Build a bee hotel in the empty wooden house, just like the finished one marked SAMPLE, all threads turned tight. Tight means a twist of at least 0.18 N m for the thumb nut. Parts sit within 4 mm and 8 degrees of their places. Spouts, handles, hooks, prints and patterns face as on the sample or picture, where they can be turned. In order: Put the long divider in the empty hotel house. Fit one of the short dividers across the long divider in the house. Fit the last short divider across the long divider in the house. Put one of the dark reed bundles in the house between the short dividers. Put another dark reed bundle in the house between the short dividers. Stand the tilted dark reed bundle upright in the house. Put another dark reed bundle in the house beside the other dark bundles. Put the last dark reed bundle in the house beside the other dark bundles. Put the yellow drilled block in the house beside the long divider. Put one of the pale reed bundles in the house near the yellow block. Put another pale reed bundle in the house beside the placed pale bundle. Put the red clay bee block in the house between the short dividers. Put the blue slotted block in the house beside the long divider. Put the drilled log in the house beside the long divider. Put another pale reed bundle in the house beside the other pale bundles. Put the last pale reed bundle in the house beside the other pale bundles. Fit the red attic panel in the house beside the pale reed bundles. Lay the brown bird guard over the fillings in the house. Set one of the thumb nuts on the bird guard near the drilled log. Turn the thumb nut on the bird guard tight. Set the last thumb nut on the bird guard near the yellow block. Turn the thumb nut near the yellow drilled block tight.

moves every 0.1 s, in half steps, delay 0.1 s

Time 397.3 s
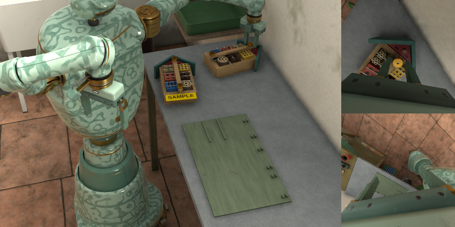C542 R450706476500600500413500550110e382676483 L589795697500600500577500436037e518723694

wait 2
L500488500
L499474502
L497456501
L497442498
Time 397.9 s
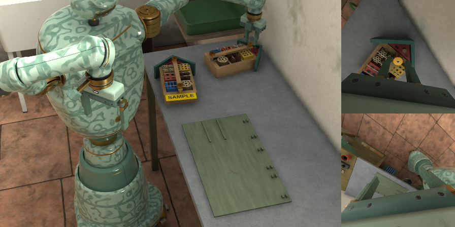C542 R450706476500600500413500550110e382676483 L588791697500600500577500436037e517722695

L490434493
L481432490
L466430480e462488521
L451428472e455486525
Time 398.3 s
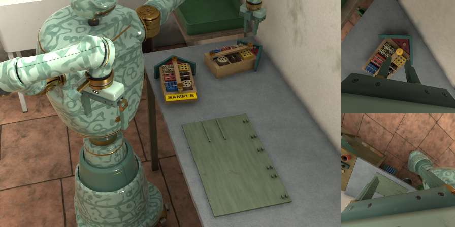C542 R450706476500600500413500550110e382676483 L585776695500600500577500436037e514720697

L448430470e457482522
L453438474500500500500e465482517
L466458480e476486511
L480476487
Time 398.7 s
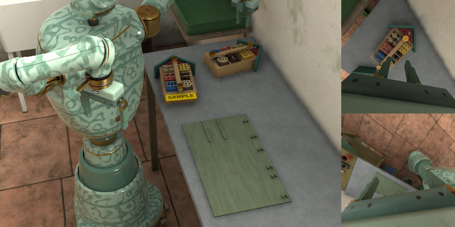C542 R449706476500600500413500550110e382676483 L575762689501600501576499436037e504716702

L489490495
L497496498
hold
hold
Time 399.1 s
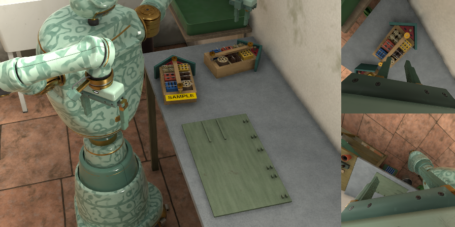C542 R450706476500600500413500550110e382676483 L573760688501600500577500436037e502715703

hold
hold
hold
hold
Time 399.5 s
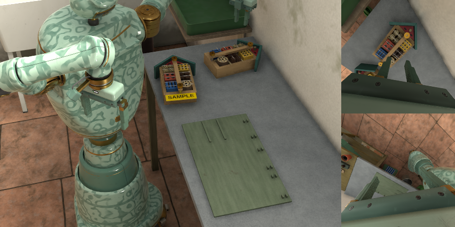C542 R450706476500600500413500550110e382676483 L573760688500600500577500436037e502714703

hold
hold
hold
hold
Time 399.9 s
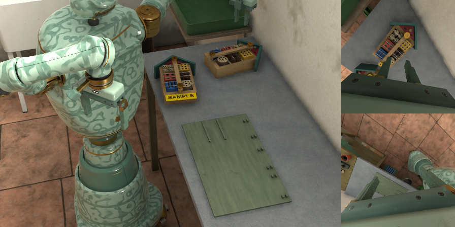C542 R450706476500600500413500550110e382676483 L573760688500600500577500436037e502714703

done
